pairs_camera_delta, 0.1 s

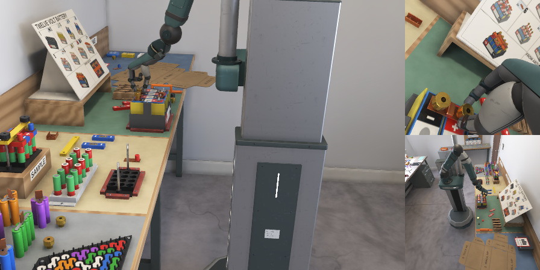R -228 -167 1669, -4 92 38, -95 -16 27, 7, tips 12 30 125, 18 60 125, 6 44 69. Base. Camera 1431, 4 -93 -37

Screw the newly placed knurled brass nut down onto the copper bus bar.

position x=+0 y=+0 z=+0 rotation rx=-0.1 ry=+0.0 rz=+0.0 grip=-7 thumb thumb_x=+5 thumb_y=+0 thumb_z=-1 index index_x=-2 index_y=+1 index_z=+0 middle middle_x=+0 middle_y=+0 middle_z=+1 | base forward=+0 left=+0 turn_left=+0.0
